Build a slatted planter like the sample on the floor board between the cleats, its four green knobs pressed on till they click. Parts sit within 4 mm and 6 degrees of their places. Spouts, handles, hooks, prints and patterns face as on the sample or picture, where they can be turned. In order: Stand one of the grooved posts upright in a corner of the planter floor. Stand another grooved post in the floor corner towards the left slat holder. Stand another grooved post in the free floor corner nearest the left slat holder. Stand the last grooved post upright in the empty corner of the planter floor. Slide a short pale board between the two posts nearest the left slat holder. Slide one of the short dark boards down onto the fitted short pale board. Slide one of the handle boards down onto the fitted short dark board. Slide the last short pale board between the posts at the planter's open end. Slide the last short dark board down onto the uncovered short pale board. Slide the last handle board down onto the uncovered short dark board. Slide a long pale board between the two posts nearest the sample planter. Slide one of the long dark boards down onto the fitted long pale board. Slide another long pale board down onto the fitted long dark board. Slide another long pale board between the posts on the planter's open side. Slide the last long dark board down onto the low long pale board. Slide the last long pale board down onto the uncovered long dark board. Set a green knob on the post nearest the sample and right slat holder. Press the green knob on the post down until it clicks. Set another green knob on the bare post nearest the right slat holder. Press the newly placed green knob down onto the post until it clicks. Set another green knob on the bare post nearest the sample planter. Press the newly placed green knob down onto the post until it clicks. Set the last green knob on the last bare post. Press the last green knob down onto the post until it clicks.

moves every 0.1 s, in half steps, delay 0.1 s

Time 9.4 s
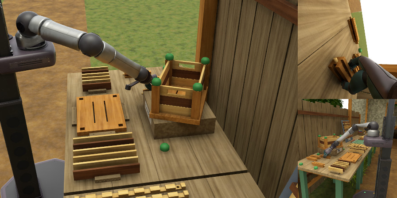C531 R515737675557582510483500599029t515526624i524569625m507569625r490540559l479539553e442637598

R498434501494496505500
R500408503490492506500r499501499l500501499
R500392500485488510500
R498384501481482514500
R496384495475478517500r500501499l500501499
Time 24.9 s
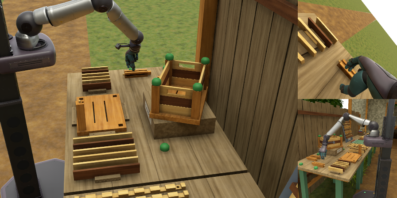C531 R481721722512599495468508594048t515515624i524579625m507578625r490540566l478539560e450608647

R531522571518524487500
R519516549513516491500
R510508526508508493500
hold
hold
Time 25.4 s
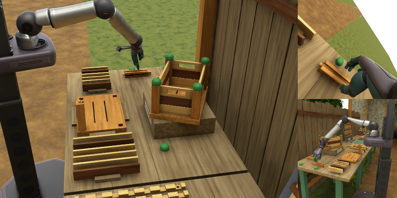C531 R487725734520598503482500598048t515515624i524579625m507578625r490540566l478539560e452614650

hold
hold
R499510496
R499522496
R499540496
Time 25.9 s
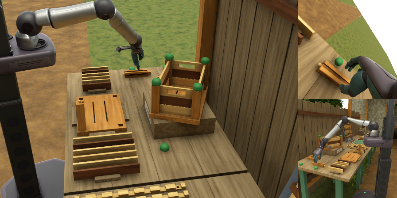C531 R487726734520598503482500598048t515515624i524579625m507578625r490540566l478539560e452615650

R497550497502500499500
R497552497
R500546497t500505500i500495500m500495500
R502536499
R502526499i500495500m500495500
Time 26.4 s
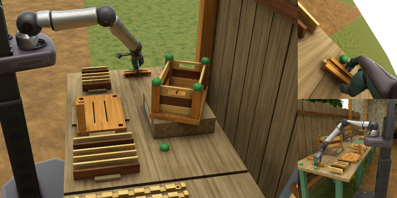C531 R487736734521598504482500598042t515518624i524575626m507575625r490540566l478539560e453624650

Rt500504500i500494500m500495500
Ri500494500m500495500
Rt500503500i500494500m500495500
Rt500503500i500494500m500495500
Ri500498499m500499499
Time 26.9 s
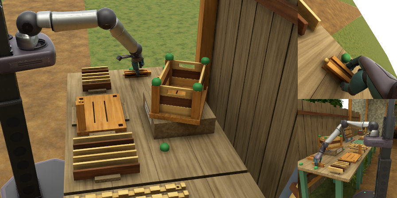C531 R488738734521598504482500598033t515521624i524568626m507569626r490540566l478539560e453626650

Rt501511498i499495498m499496498r500500498l501500498
Rt501519496i499493498m499493497r500500497
Rt502520495i498491498m499492497l501501497
Rt502520495i499490498m500491497r500500497
Ri499489497m500490497r500500497l501500498
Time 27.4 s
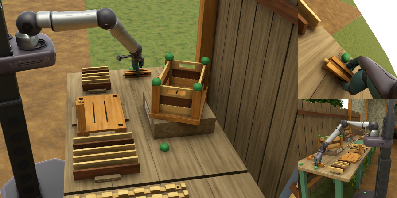C531 R488738734521598504482500598029t515524624i524568625m506568625r490540562l479540556e453625650

Rl500500498
Rr500500497l500500498
R499496498
R498486494r500501497l500501498
R494468487498500504500
R488446474498500510500
R479428460498500515500r500501498l500501498
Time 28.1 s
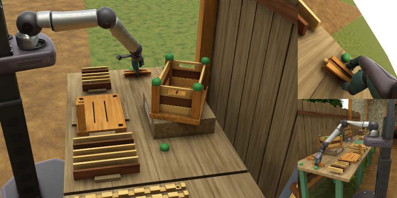C531 R487735733520598503482500598029t515524624i524568625m506568625r490541558l478541553e453622649

R470420447496500522500
R459416438495500531500
R451418432493500538500r500502499
R442422428493500543500
R438426426491500548500
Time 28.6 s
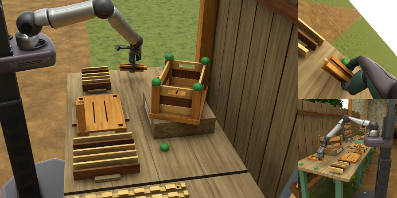C531 R479720722502600500482500598029t515524624i524568625m506568625r490542556l478542551e450607640

R433434423490500549500
R430442420489500552500
R428454417489500552500
R425464414489500552500
R422476414491500550500
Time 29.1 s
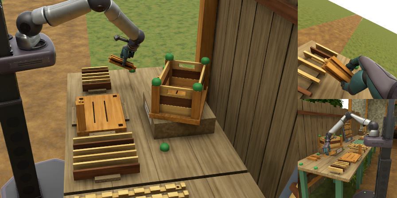C531 R464707706468594494482500598029t515524624i524568625m506568625r490543556l478542551e448600632

R419486411491500550500
R418494409491500550500
R417500408491500550500
R417502408491500550500
R414504408491500550500
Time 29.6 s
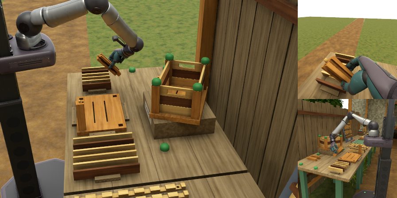C531 R447705688437577489482500598029t515524624i524568625m506568625r490543556l478542551e447602623

R414506408491498550500
R415510409491498550500
R415516409489498552500
R417524411491500550500
R421528415491500548500
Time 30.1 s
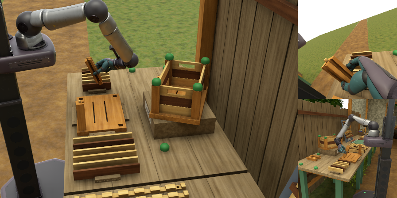C531 R429706669414549484482500598029t515524624i524568625m506568625r490543556l478542551e448611615

R429532424492500542500
R442528439493500535500
R457524457494500527500
R473514473
R485508486498498507500
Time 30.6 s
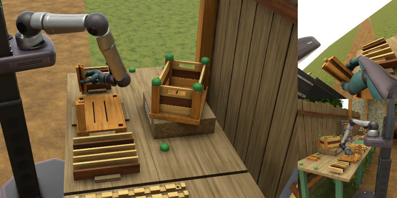C531 R416711656404524483483500598029t515524624i524568625m506568625r490543556l478542551e448622611

hold
hold
hold
R497502500
R497506500499498498500
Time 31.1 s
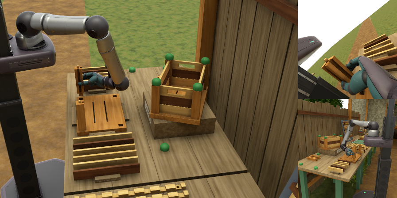C531 R415711654404522482482500598029t515524624i524568625m506568625r490543556l478542551e448622611

R497510500499494498500
R496516501499492498500
R496518501499494498500
R498518501
R500518500t503519495i498489497r499500500
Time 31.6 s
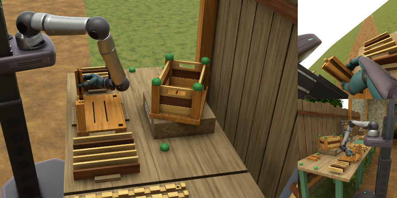C531 R415714654405523479478501598029t515524624i524568625m506568625r490543556l478542551e449625613

R499518498
R499518498
R499514498
hold
hold
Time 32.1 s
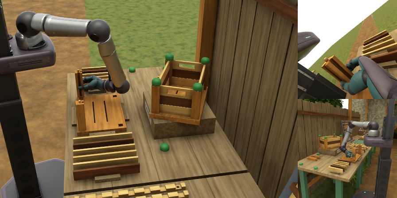C531 R415717654405523479478501598029t517524624i524568625m507568625r490543556l478542551e449628613

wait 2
Rt502529490i498484495m499486495
Rt503539484i497479493m499482492
R499506498m499481492
R499512498t503539483i497477492m499480491
R499520498
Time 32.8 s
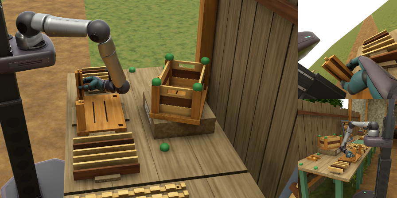C531 R415718654405523479478501598027t517526624i524568625m507568625r490543556l478542551e449628613

R497528497
R497534497
R497536497t501537484
R497532497
R497526497
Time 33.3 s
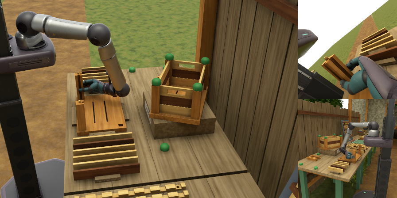C531 R415723655405522479478501598027t520526623i525568626m507568625r490543556l478542551e449633614

R497520497t498537484
Rt499538483i496477492
hold
hold
hold
R495510497
